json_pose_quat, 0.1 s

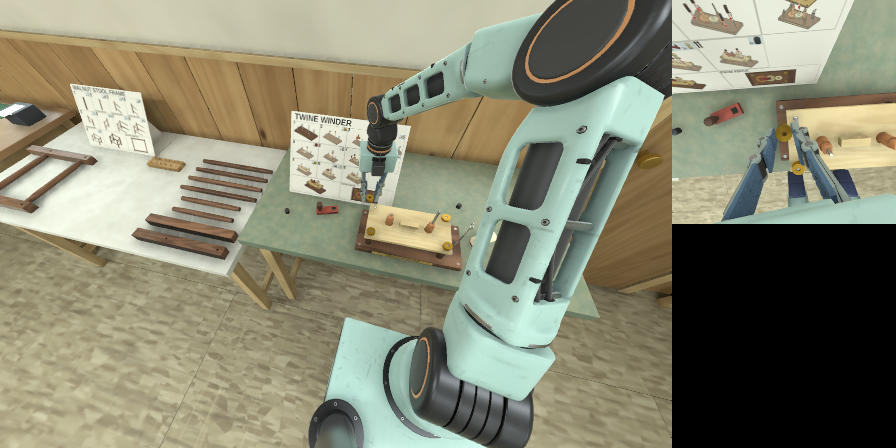R 495 182 146, 0 0 -100, 24 -97 0, 27. Base. Camera -11 154 692, 55 16 -82, 27 -96 0
{"arm": {"position": [0.495, 0.182, 0.146], "rotation": [0.000, 0.993, 0.120, 0.000], "gripper": 0.027}, "base": [0.000, 0.000, 0.000]}

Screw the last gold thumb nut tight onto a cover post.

{"arm": {"position": [0.503, 0.162, 0.140], "rotation": [0.004, 0.985, 0.171, 0.001], "gripper": 0.000}}
